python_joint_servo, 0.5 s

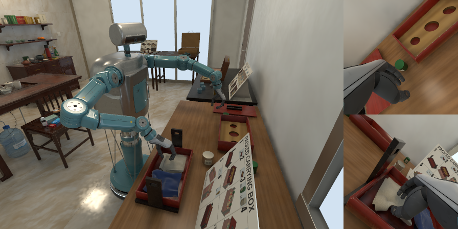R joints 20 83 -43 124 25 -43 67, 432 -369 49, 8 1 -100, 100 0 8, 32, tips 15 23 124, 21 71 125, 4 70 125. L joints 98 19 -109 48 95 -64 33, 638 197 97, -41 -2 -91, -91 -4 41, 26, tips 15 -26 124, 21 -68 125, 4 -68 125. Torso joints 278. Base. Camera 661 -1033 664, -25 85 -47, 96 27 -3
right.servo_j([0.347, 1.457, -0.746, 2.170, 0.436, -0.742, 1.167])
right.gripper.move(0.032)
right.move_thumb(0.015, 0.023, 0.124)
right.move_index(0.021, 0.071, 0.125)
right.move_middle(0.004, 0.070, 0.125)
left.servo_j([1.704, 0.326, -1.897, 0.833, 1.659, -1.124, 0.571])
left.gripper.move(0.026)
left.move_thumb(0.015, -0.026, 0.124)
left.move_index(0.021, -0.068, 0.125)
left.move_middle(0.004, -0.068, 0.125)
torso.move(0.278)
base.move(0.000, 0.000, 0.000)

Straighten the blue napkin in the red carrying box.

right.servo_j([0.371, 1.684, -0.658, 2.012, 1.120, -0.605, 0.608])
right.move_thumb(0.015, 0.022, 0.125)
left.move_thumb(0.015, -0.027, 0.124)
